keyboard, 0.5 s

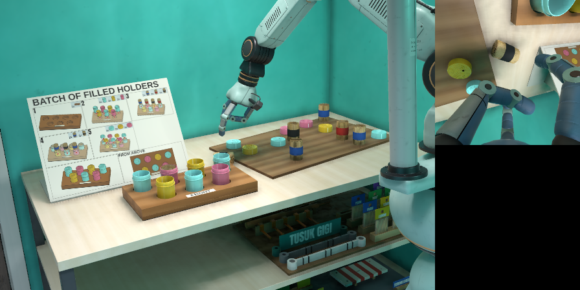R 18 487 1552, -34 94 2, -94 -34 4, 73, tips 0 29 102, 45 26 147, -46 26 147. Base. Camera 602, -2 33 95, 100 5 0

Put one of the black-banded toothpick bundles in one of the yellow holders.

> d1 f41 s1
